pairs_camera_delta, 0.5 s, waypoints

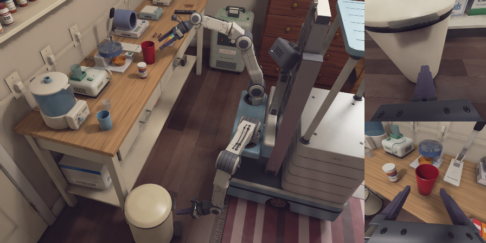R -123 -449 1571, -81 48 33, -12 -70 70, 80. L -20 502 1501, -79 30 53, 19 -70 69, 0. Camera 1668, -1 -71 -71

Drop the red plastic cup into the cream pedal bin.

R: position x=-76 y=+43 z=+34 rotation rx=+0.0 ry=-0.1 rz=+0.1 | L: position x=+0 y=+0 z=+0
